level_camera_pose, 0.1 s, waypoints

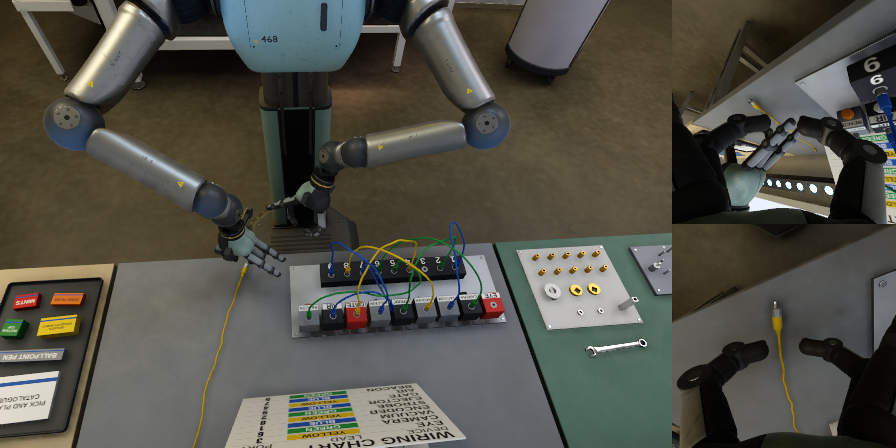R -199 989 541, 5 100 -1, 98 -5 -20, 28, tips 0 -24 129, 23 102 129, 0 22 131, -23 102 129. L -51 939 618, -35 86 -36, 77 4 -64, 24, tips 0 22 129, 23 -103 129, 0 -20 131, -23 -102 130. Base. Camera 1049, 4 83 56, 100 -5 0
R450747385505600499598495480028t500500500i500500500m500500500r500500500 L487735405465586464577504436024t500500500i500500500m500500500r500500500 B500500500

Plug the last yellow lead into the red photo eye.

R450751385505600498598494479028t500501500 L487735405465586464576504436026m500500501r500499499
